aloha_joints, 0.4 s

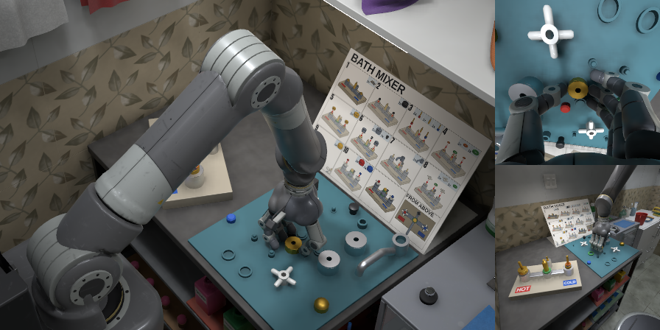R joints 9 48 13 108 -30 31 -86, 572 21 32, -1 0 -100, -13 99 0, 37, tips 0 -30 175, 30 30 178, 0 30 178, -30 30 178. Torso joints 878. Base. Camera -219 -719 1343, 47 53 -71, 75 -66 0
[0.152, 0.841, 0.231, 1.877, -0.520, 0.547, -1.497, 0.25, 0.000, -0.030, 0.175, 0.030, 0.030, 0.178, 0.000, 0.030, 0.178, -0.030, 0.030, 0.178, 0.878, 0.000, 0.000, 0.000]

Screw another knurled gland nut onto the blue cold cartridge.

[0.153, 0.829, 0.236, 1.882, -0.519, 0.557, -1.499, 0.13, 0.000, -0.019, 0.173, 0.030, 0.022, 0.176, 0.000, 0.020, 0.176, -0.030, 0.023, 0.176, 0.878, 0.000, 0.000, 0.000]
